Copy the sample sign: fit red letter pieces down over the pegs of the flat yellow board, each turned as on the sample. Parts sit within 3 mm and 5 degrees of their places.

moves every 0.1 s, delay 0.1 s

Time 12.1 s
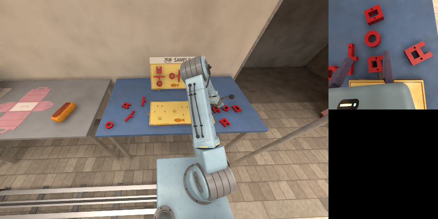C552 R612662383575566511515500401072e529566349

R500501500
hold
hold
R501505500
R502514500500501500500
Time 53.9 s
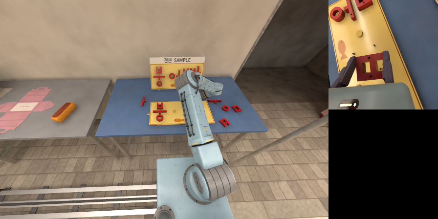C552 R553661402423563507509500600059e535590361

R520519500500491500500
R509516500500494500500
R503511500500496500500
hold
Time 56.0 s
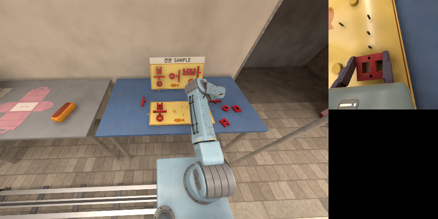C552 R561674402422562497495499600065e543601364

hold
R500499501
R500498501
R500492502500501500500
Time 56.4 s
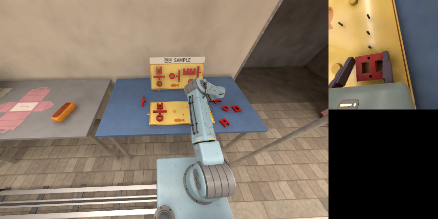C552 R561674403422563497495499600065e543601364

R500483501500502500500
R505476505500506500500e500483496
R514474512500511500500e508484496
R522478519500515500500
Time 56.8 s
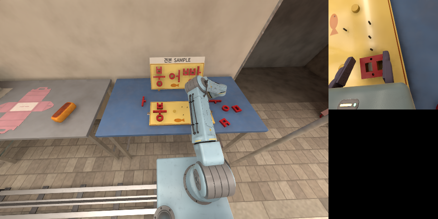C552 R563666405422563502502499600065e545594362

R527484523500517500500
R529490525500518500500
R529495525500518500500
R528498525500518499500
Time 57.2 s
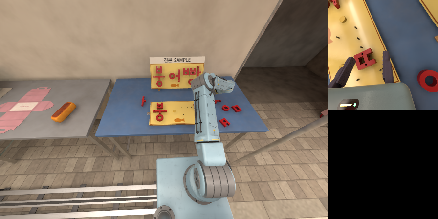C552 R575659415425563522528500596065e553592362

R528500525500518499500
R528501525500518499500
R529502525500518500500
R529504525500518500500
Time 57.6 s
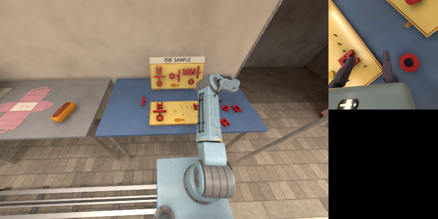C552 R587659426434564540552500585065e560596362

R529507525500518499500
R526510523500516499500
R523513519500514499500
R517514514500511499500
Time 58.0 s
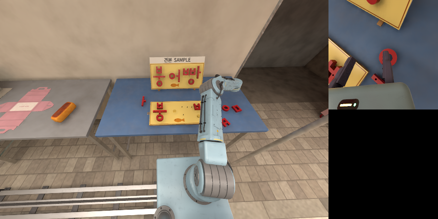C552 R599662436446564555572501570065e565602362

R509514508500507500500e498515501
R504512503500504500500
R501506501
hold
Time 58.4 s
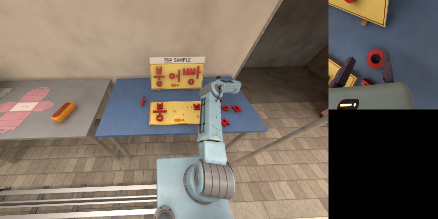C552 R602667439452564559578501563065e565607363

hold
R500508501
R500515503
R500518502
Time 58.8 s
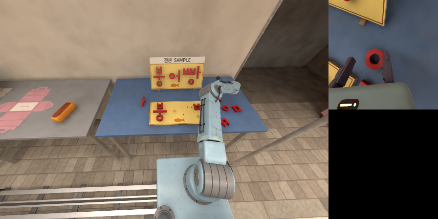C552 R602671440452564559578501563065e566610363

R500516500
R500513500
R500510500
R499506499
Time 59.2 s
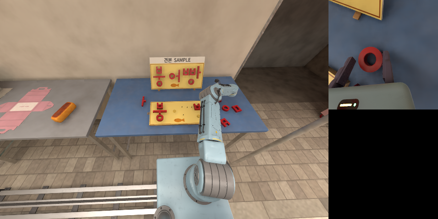C552 R602677440452564559578501563065e567614363

R498503499
hold
hold
R500500500500501500460
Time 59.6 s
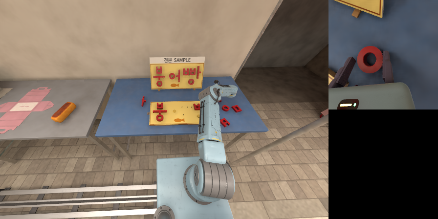C552 R602677440452564560578500563065e566614363

R500500500500501500460
R500500500500500500460
R501500500500500500460
R500500500500500500490
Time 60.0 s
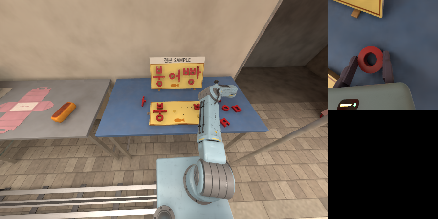C552 R602678440452564560578500562055e566614363

R500500500500500500490
R500500500500500500490
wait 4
R500493500
R499485499
R496475497500501500500
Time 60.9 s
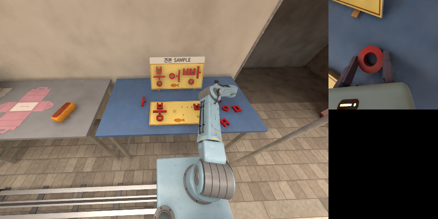C552 R602675440452564560579500562055e565612363

R492469495500503500500
R482467488500504500500
R471471480500505500500
R464479476500506500500e448468496
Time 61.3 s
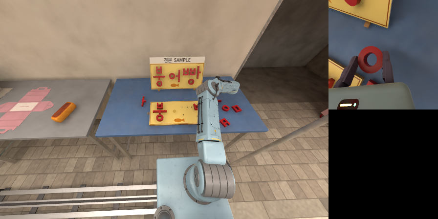C552 R596663436455564562581500558055e552597363

R460486474500506500500
R459493473500507500500
R458496472500507500500
R458499472500507500500
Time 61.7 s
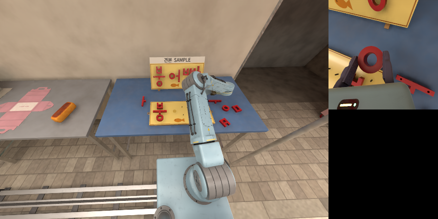C552 R579657424462564567587500549055e530586359

R459500472499507500500e451487484
R459500472499507500500e452490482
R459501473500507500500e453489479
R459501473500506500500e455490477
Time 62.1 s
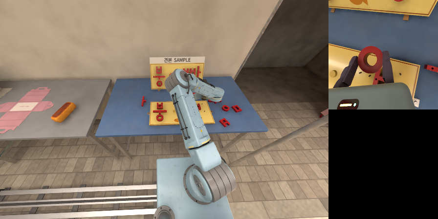C552 R561657411469564570592500540055e509580350

R458501472500506500500e455492474
R459502473500507500500
R460504473500507500500
R460508473500506500500
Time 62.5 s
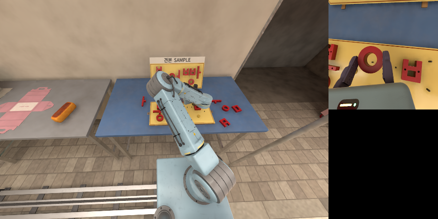C552 R543658399477564573595500530055e490577338

R463512476500505500500
R471516481500504500500
R480519486500503500500
R489518492500503500500
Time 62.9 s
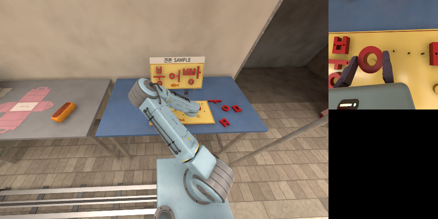C552 R529663389482564575597500523055e477580328

R495514497e490515498
R498508499e495510500
hold
hold
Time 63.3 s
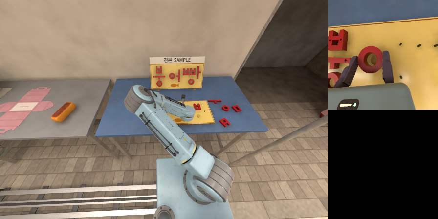C552 R527668387484564575598500521055e475584328

R500503500
R500506500
R500507500
R500508500
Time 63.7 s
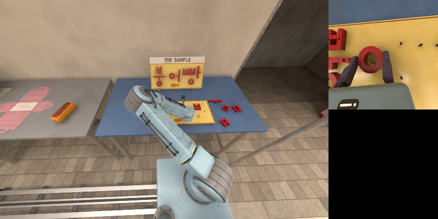C552 R527670387484564575598500521055e475586329

R500508500
R500507500
R500506500
R500505500
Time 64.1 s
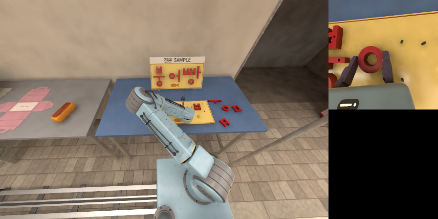C552 R527673387484564575598500521055e475589330

R500503500
R500501500
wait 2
R500501500501500500510
R500501500501500500506
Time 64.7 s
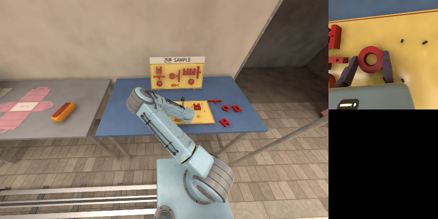C552 R527674387483564575598501521055e475590331

hold
hold
R500499500
R501497501
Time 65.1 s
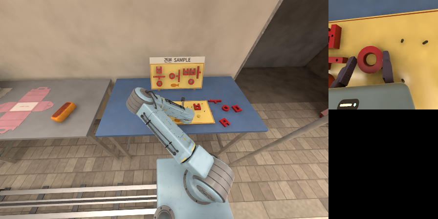C552 R527674387483564575598500521061e475590331

R502491501
R501483500500501500500
R492475502
R479470508500502500500
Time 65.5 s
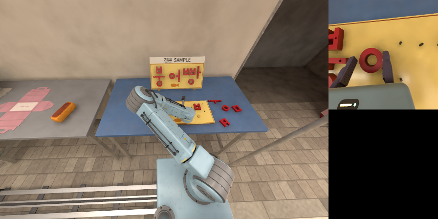C552 R527669388484564576598500520061e474583327

R467473514500503500481
R458481517500504500500
R454489519500505500500
R452493520500505500500
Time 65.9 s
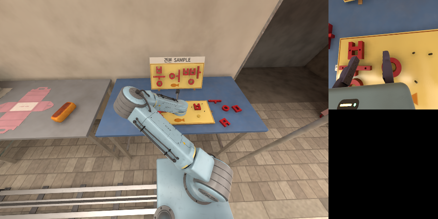C552 R511659394487564576599501516045e467577312

R450496520500504500500
R450499519501504499500
R451501519501505499500
R451502519500504500500
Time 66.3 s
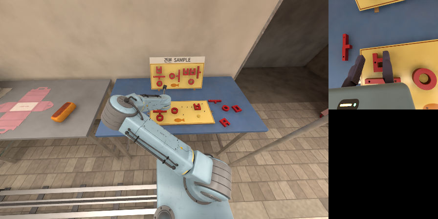C552 R489657402493563577600500509042e461578303

R452504520500504500500
R452507519501504500500
R458511516501503500500
R467515513500503500500
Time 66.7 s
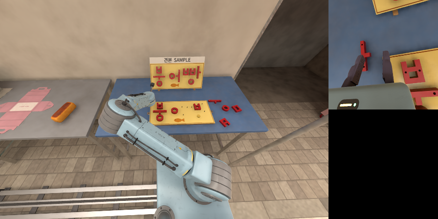C552 R468660410498563578600500503042e461581304

R478517510
R488517505500501500500
R495512502
hold
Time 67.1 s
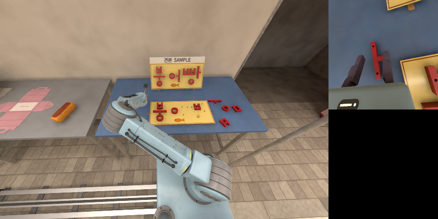C552 R460667413501563578600500499042e460587307

hold
hold
hold
R500508501500498500500
R499516501500496500500
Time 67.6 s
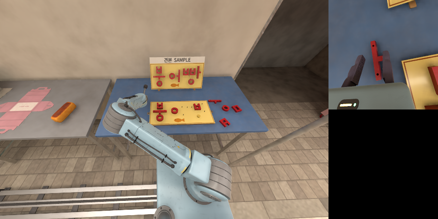C552 R460667414500563578600500500042e459589308

R499519501
R499516500
R500513500
R499510500
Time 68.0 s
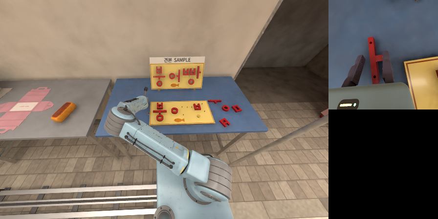C552 R459675414498563578600500503042e457596308

R498506500
R498504500
hold
hold
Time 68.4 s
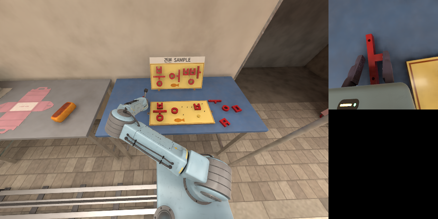C552 R459678414498563578600500503042e457598308

R500500500500500500460
R500500500500500500460
R500500500500500500460
hold
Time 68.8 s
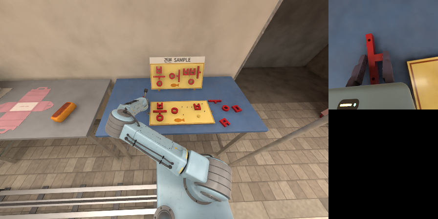C552 R459678414498563578600500503032e457598308

hold
hold
hold
hold
R500492500
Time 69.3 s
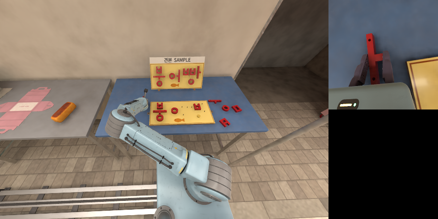C552 R459678414498563578600500503031e457598308

R501483499
R506472498
R514466498
R528466496
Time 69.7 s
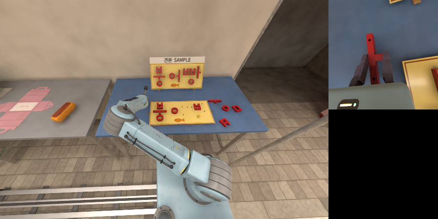C552 R462666413498563578600500503031e459588307

R541472494
R549481492
R553488492
R553495492
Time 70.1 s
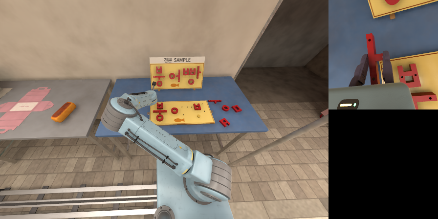C552 R482657410497563578600500503031e462579306

R554498492
R555500492500500500500
R554500492
R555501491
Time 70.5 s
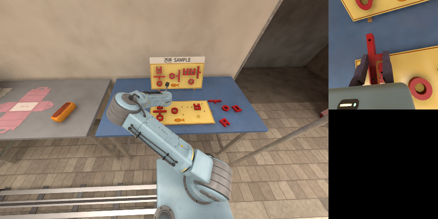C552 R506657407497563578600500504031e466579313

R555500491
R554500492
R554500492
R554501491
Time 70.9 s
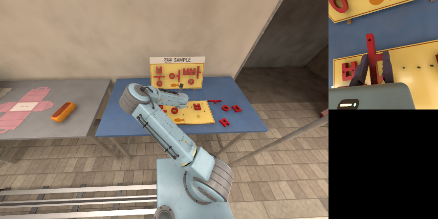C552 R530657404497563578600500504031e476578326

R555501491
R554500492
R553500492
R554501491e543502530
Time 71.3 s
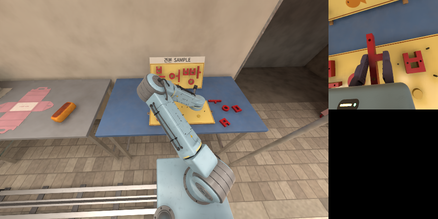C552 R554657400497563578600500503031e493577340

R554504492e545505529
R552507492e547507527
R549511492e547509524
R541516493499499500500e541514521
